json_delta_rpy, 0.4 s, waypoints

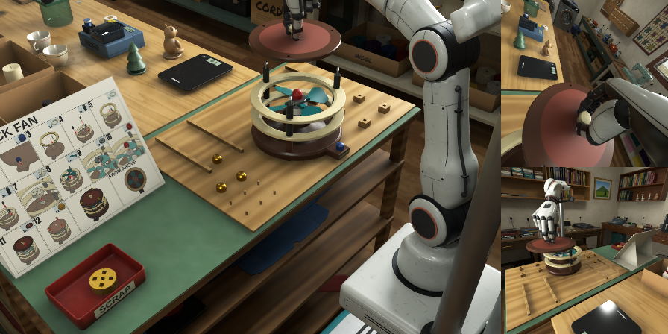R 659 -196 265, 1 -2 -100, 78 -62 2, 16, tips 21 48 176, 34 86 177, 8 85 178, -15 61 80, -31 60 72. Base. Camera -240 860 883, 56 -54 -62, -71 -70 -3

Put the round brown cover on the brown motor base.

{"arm": {"position": {"x": -103.0, "y": 100.6, "z": -11.7}, "rotation": {"roll": 0.5, "pitch": 0.1, "yaw": -1.2}, "grip": 0.01, "thumb": {"thumb_x": 2.2, "thumb_y": 25.0, "thumb_z": -8.9}, "index": {"index_x": -2.2, "index_y": -12.7, "index_z": -4.0}, "middle": {"middle_x": -0.6, "middle_y": -12.8, "middle_z": -5.3}, "ring": {"ring_x": -0.4, "ring_y": 0.5, "ring_z": -0.4}, "little": {"little_x": 0.9, "little_y": -0.8, "little_z": -0.1}}, "base": {"forward": 0.1, "left": 0.0, "turn_left": 0.0}}
